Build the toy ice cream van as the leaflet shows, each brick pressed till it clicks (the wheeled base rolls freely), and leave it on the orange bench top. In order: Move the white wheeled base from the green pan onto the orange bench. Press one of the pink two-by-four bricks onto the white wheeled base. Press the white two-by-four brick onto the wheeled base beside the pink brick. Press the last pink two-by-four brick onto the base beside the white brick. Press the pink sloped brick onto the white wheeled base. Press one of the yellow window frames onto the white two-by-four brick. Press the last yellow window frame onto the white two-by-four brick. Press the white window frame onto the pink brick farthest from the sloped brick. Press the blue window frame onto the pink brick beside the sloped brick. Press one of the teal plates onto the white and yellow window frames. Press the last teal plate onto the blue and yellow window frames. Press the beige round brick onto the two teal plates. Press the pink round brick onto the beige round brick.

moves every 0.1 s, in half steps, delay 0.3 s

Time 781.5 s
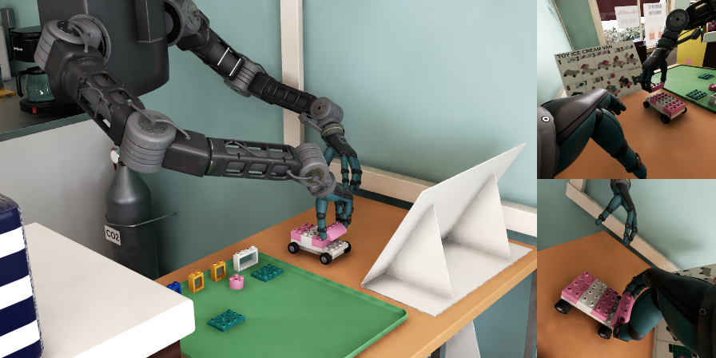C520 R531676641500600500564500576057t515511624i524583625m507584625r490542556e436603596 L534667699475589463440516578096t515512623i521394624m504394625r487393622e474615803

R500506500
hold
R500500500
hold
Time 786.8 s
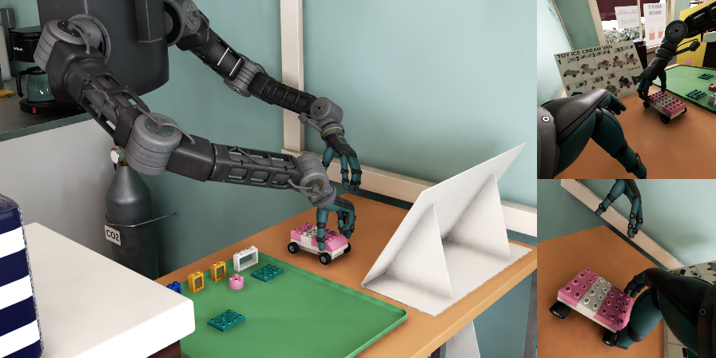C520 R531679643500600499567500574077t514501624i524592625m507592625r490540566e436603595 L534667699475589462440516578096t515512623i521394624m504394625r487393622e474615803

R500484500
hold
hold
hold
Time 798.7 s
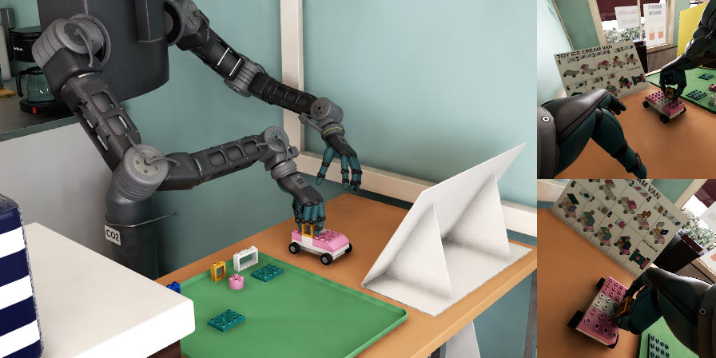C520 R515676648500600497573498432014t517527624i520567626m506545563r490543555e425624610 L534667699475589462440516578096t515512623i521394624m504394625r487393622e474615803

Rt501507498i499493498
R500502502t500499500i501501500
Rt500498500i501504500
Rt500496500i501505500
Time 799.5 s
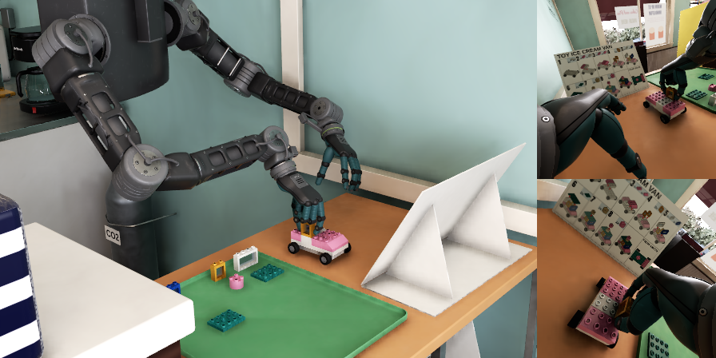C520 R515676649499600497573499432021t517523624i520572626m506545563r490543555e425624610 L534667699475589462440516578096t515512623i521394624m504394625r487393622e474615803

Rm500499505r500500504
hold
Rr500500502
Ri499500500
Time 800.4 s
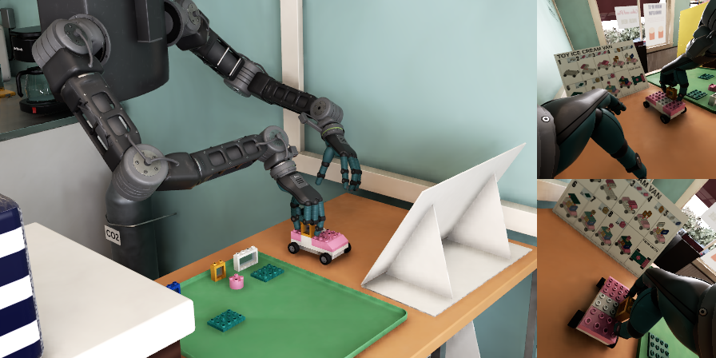C520 R515675649499600497573499432029t516516624i515577626m506543574r490541566e425623610 L534667699475589462440516578096t515512623i521394624m504394625r487393622e474615803

R479448485500484500500e486484459
R471474483500470502500
R461490478500464502500
R457498476502464502500
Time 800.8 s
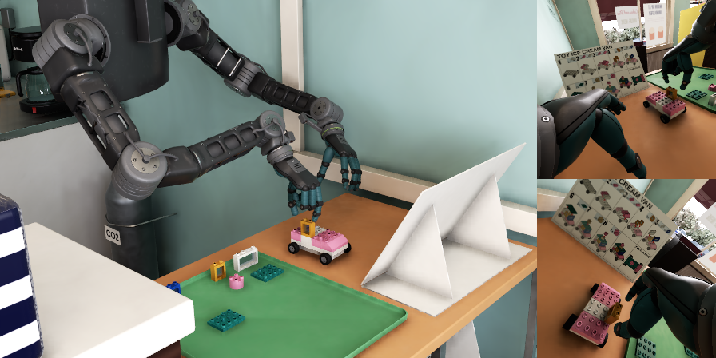C520 R512664647500600497576498435029t516516624i515577626m506543574r490541566e424621604 L534667699475589462440516578096t515512623i521394624m504394625r487393622e474615803

R455502474502464500500
R455504472502464500500
R455506474502464500500
R459508476502466500500
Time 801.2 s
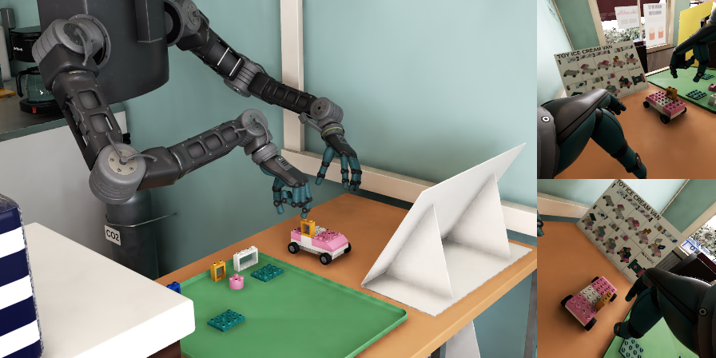C520 R504663642500600497591499458029t516516624i515577626m506543574r490541566e414618591 L534667699475589462440516578096t515512623i521394624m504394625r487393622e474615803

R459510476500466502500e450466454
R457512476500464502500e450460454
R457514474502464500500
R455518474502464500500
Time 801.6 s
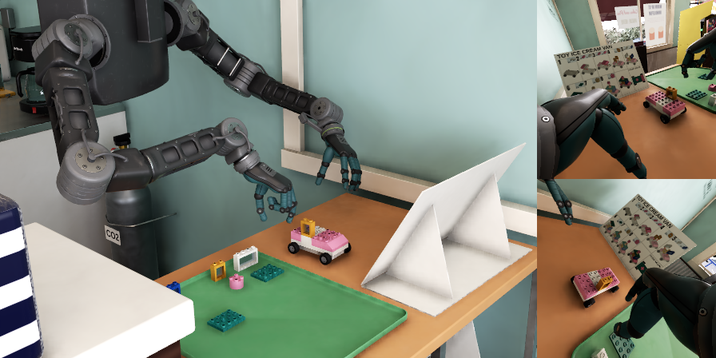C520 R494664637500600498598500483029t516516624i515577626m506543574r490541566e402612581 L534667699475589462440516578096t515512623i521394624m504394625r487393622e474615803

R455518476502464500500
R457518476502464500500
R457518474502464502500
R457518474500464502500
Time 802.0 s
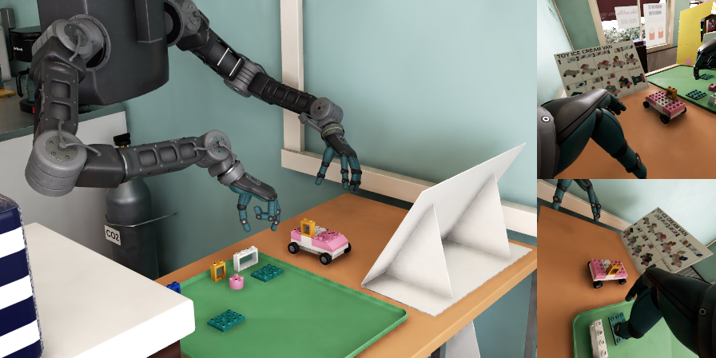C520 R485668631500600498600500510029t516516624i515577626m506543574r490541566e390603573 L534667699475589462440516578096t515512623i521394624m504394625r487393622e474615803

R457518476500464500500
R457518476502464500500
R457518474502464502500
R457518474502464502500
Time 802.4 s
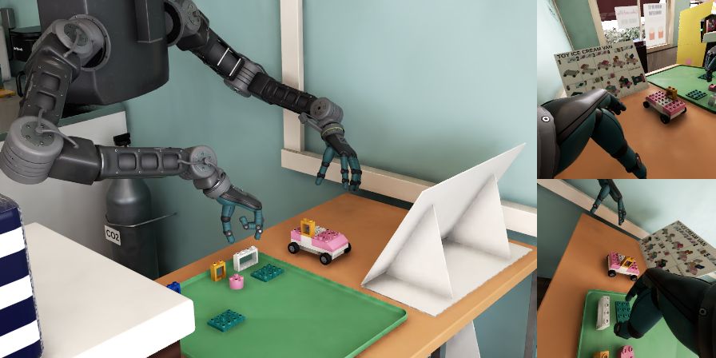C520 R476672626500600499593500536029t516516624i515577626m506543574r490541566e382595568 L534667699475589462440516578096t515512623i521394624m504394625r487393622e474615803

R461516476502466500500
R465514481500468500500
R475510487500476500500
R486506491500486500500
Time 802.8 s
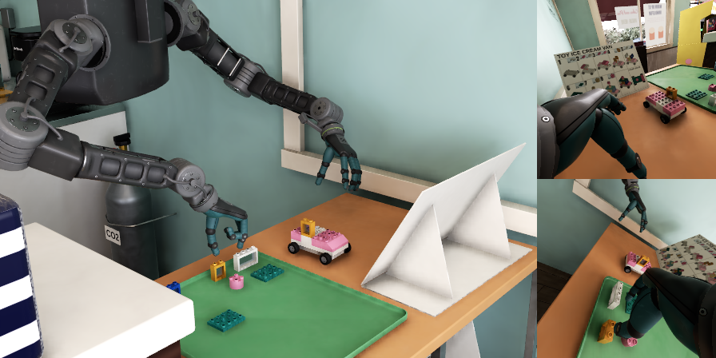C520 R467675621500600500581500559029t516516624i515577626m506543574r490541566e378587565 L534667699475589462440516578096t515512623i521394624m504394625r487393622e474615803

R492502496
R496502498
hold
hold
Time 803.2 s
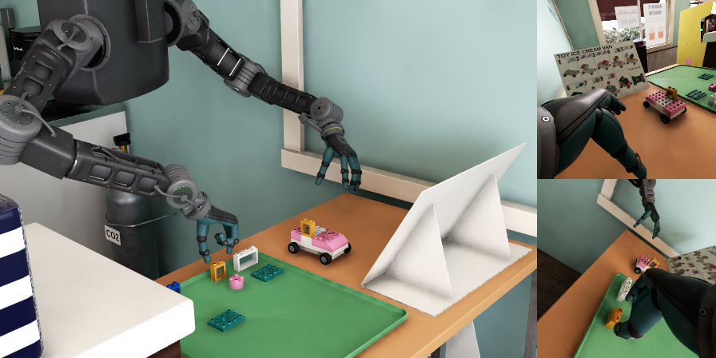C520 R463677618500600500573500568029t516516624i515577626m506543574r490541566e376585565 L534667699475589462440516578096t515512623i521394624m504394625r487393622e474615803

hold
R498510500
R496522500
R496536502
R496544500
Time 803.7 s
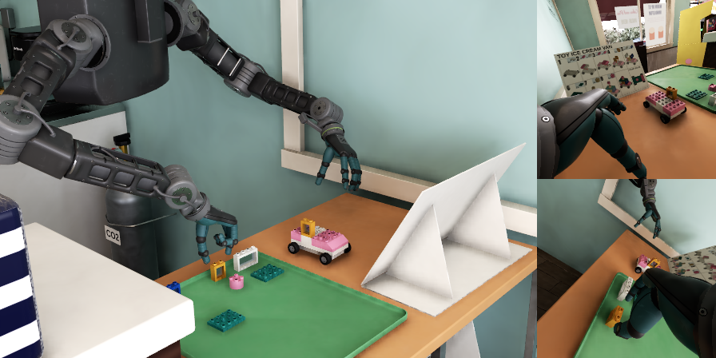C520 R463677618500600500573500568029t516516624i515577626m506543574r490541566e376586565 L534667699475589462440516578096t515512623i521394624m504394625r487393622e474615803

R498540500e516512503
R498528500e514508503
R502512500
hold
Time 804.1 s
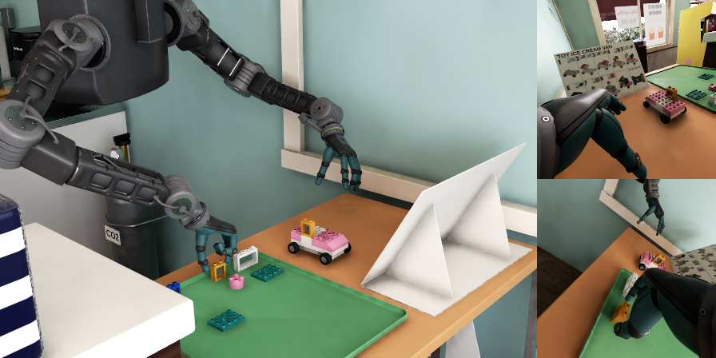C520 R462685618500600500573500568029t516516624i515577626m506543574r490541566e378589566 L534667699475589462440516578096t515512623i521394624m504394625r487393622e474615803

hold
R500500498
Rt499505500i500494500
hold
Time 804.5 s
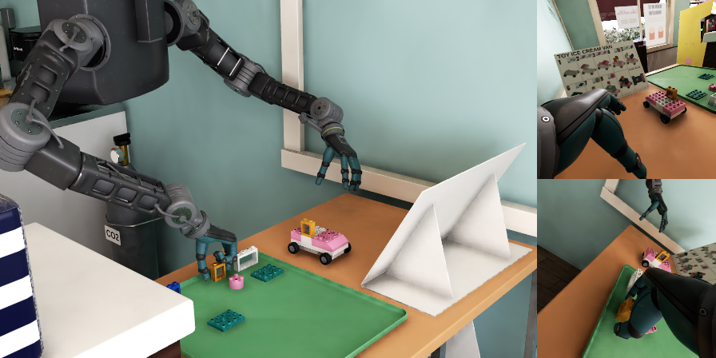C520 R462687618500600500573500568029t516516624i515577626m506543574r490541566e379590566 L534667699475589462440516578096t515512623i521394624m504394625r487393622e474615803

Rt499505500i500494500
Rt500504500i500493500
Rt500504500i500493500
Rt500504500i500493500
Rt500501500i500497500
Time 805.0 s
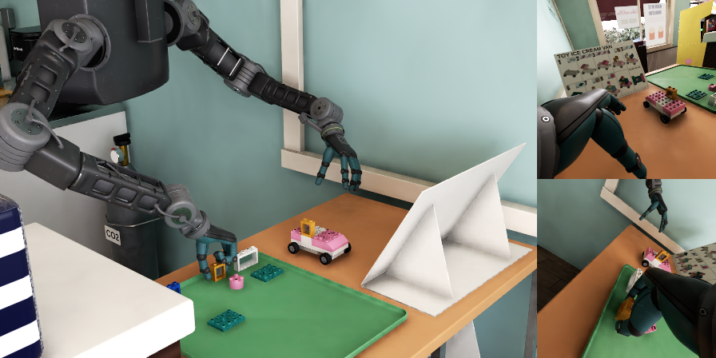C520 R462688618500600500573500568020t515522624i515570626m506543574r490541566e379590566 L534667699475589462440516578096t515512623i521394624m504394625r487393622e474615803

Rt501511497i502488496m500500499r500500499
Rt502522494i504478492m500500497r500500497
Rt503529490i505472488
Ri504473489m500500497r500500497
Rt503529490m500500497r500500497
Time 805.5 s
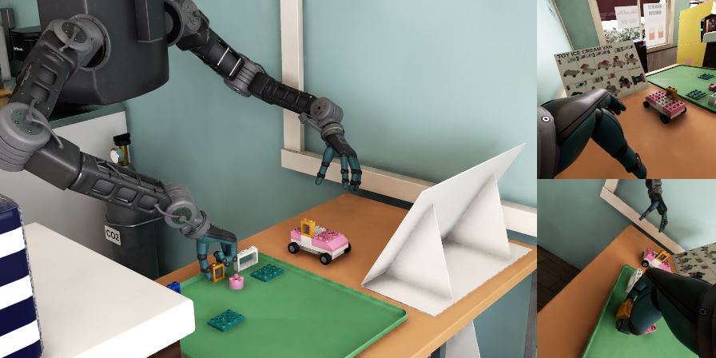C520 R462688618500600500573500568016t515524624i515565625m507543573r490541566e379589566 L534667699475589462440516578096t515512623i521394624m504394625r487393622e474615803

R500498500t504528491i499472488m500500497
R500486500t510526492i490473488m500500497r500500497
R502470500t515525492i493472487m500500497
R506444504i503472489m500500497r500501497
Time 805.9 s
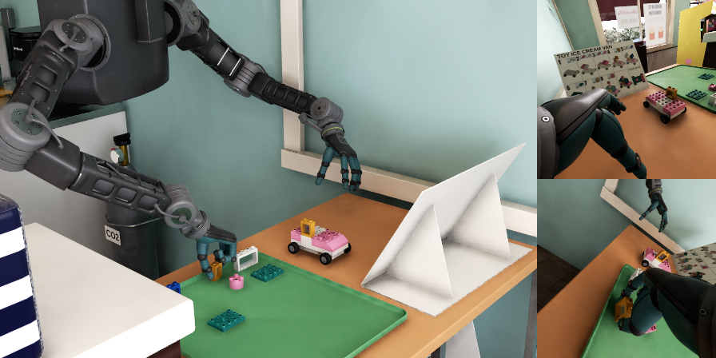C520 R462688618500600500573500568009t509528623i531562625m507543569r490541561e379589566 L534667699475589462440516578096t515512623i521394624m504394625r487393622e474615803

R512426508t506529490i505474489m500500497r500501497
R519436513502512502500t500529490
R529460519502524502500
R539478528500532500500t498529490i501473488m500501499r500501499
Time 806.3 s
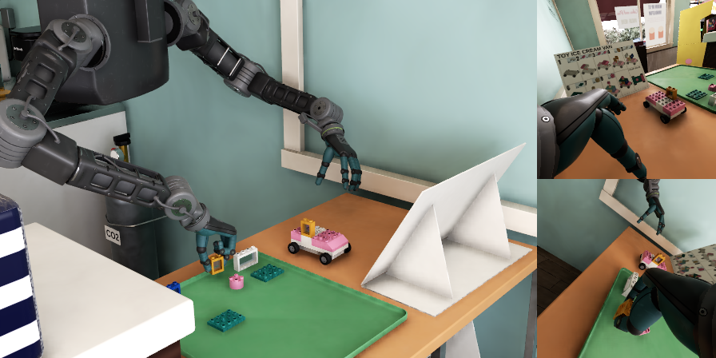C520 R463679619500600500573500568015t521524624i515564625m507543565r490541558e377585565 L534667699475589462440516578096t515512623i521394624m504394625r487393622e474615803

R549482532500536500500
R553484534500538500500t502528490i500472488m500501499
R555486534500538498500
R555486534500538498500t505528490
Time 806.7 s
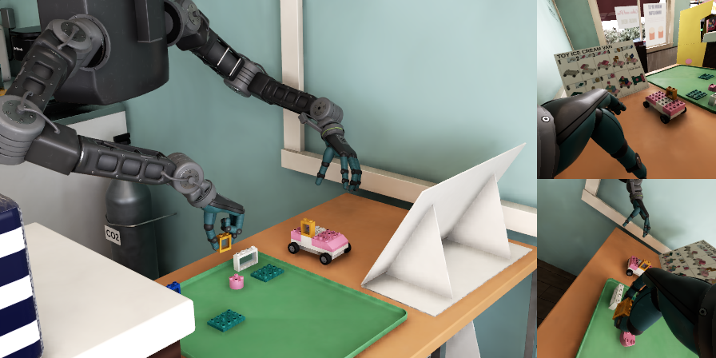C520 R469671623499600500584501554015t517525624i519565626m507544563r490542556e380588566 L534667699475589462440516578096t515512623i521394624m504394625r487393622e474615803

R555486534500538500500
R555486534500538500500
R555486534500538500500
R555486534500536500500e563540535
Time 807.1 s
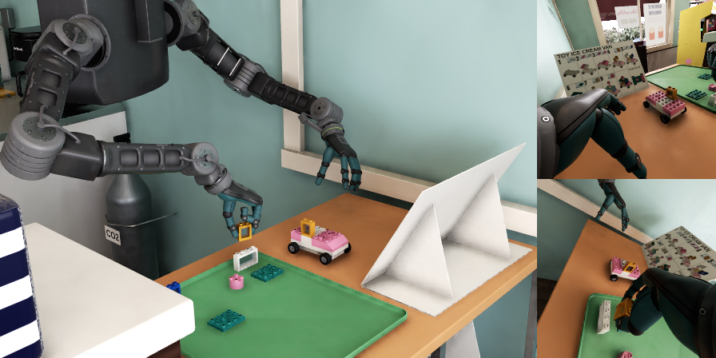C520 R481667631500600500596500528015t516525624i521565626m507545563r490543556e390598570 L534667699475589463440516578096t515512623i521394624m504394625r487393622e474615803

R555486534498536500500e566538539
R555486534498538500500t506529490i499472488e566538547
R555488536500538500500e566536553
R555490536500538500500e566532557
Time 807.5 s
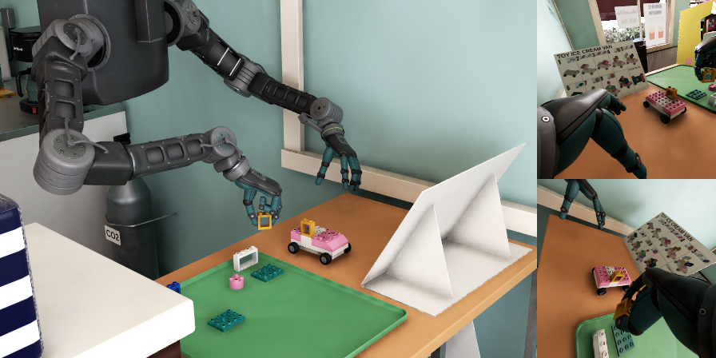C520 R493664638499600501600501501015t517525624i521565626m507545563r490543556e402608578 L534667699475589463440516578096t515512623i521394624m504394625r487393622e474615803

R555490536498538500500t503529490i503473489e568528561
R557492536498538498500e567522565
R557494536498536498500t499528490i505474490
R555498536500536500500
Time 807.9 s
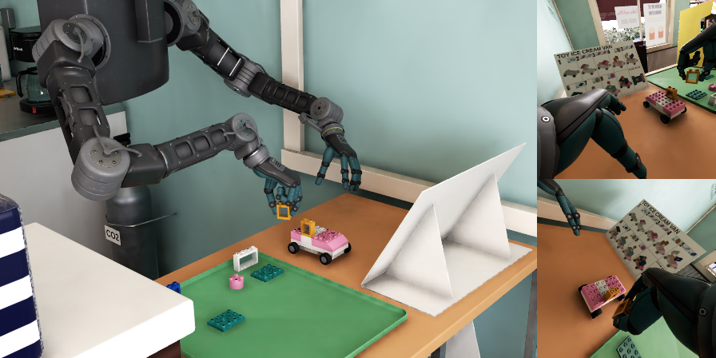C520 R505662646499600501596501473015t521525624i516564625m507545563r490543556e417615590 L534667699475589462440516578096t515512623i521394624m504394625r487393622e474615803

R551502534500536500500
R543508528500532500500t498528491i503472489
R531516521498526500500
R519532513498514500500
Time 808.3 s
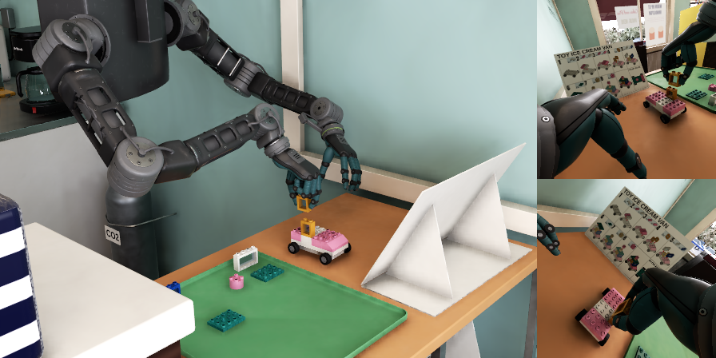C520 R516661654500600501585501447015t521525624i518565626m507545563r490543556e430618606 L534667699475589463440516578096t515512623i521394624m504394625r487393622e474615803

R512546508
R504546502
R500536500
R500522500
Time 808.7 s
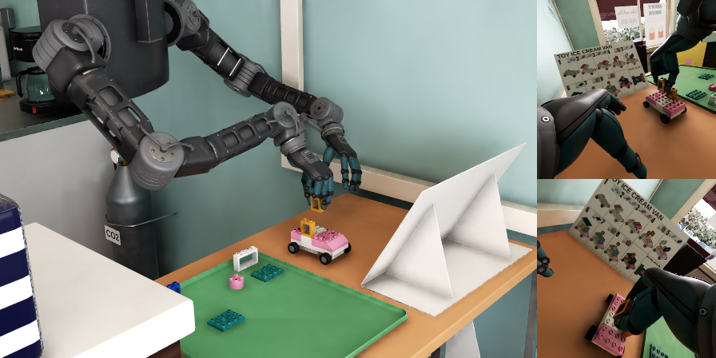C520 R523666658499600500576500435015t519525624i515565626m507545563r490543556e434619615 L534667699475589463440516578096t515512623i521394624m504394625r487393622e474615803

R502510500t499528490
hold
R500502500
hold
